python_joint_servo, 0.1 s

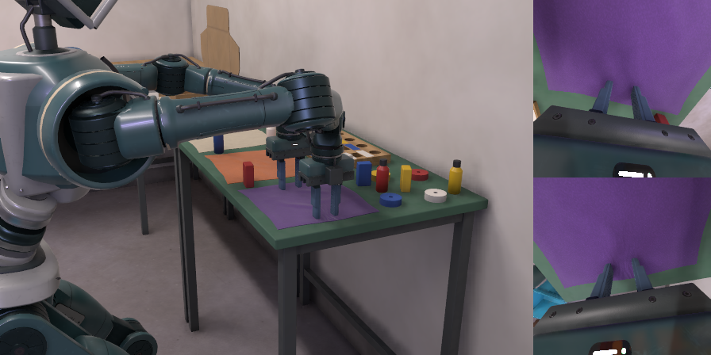R joints 98 25 -116 77 -77 70 -31, 539 -141 793, 0 0 -100, 98 -17 0, 34. L joints 88 8 -101 55 95 -80 -52, 573 46 793, 0 0 -100, -99 17 0, 34. Torso joints 293. Base. Camera -200 -1088 1305, 50 80 -34, 85 -53 -1
right.servo_j([1.707, 0.433, -2.017, 1.349, -1.351, 1.220, -0.547])
right.gripper.move(0.034)
left.servo_j([1.536, 0.133, -1.764, 0.967, 1.654, -1.388, -0.908])
left.gripper.move(0.034)
torso.move(0.293)
base.move(0.000, 0.000, 0.000)

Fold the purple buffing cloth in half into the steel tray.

right.servo_j([1.698, 0.431, -2.019, 1.341, -1.353, 1.213, -0.551])
right.gripper.move(0.025)
left.servo_j([1.532, 0.130, -1.766, 0.959, 1.653, -1.384, -0.913])
left.gripper.move(0.033)
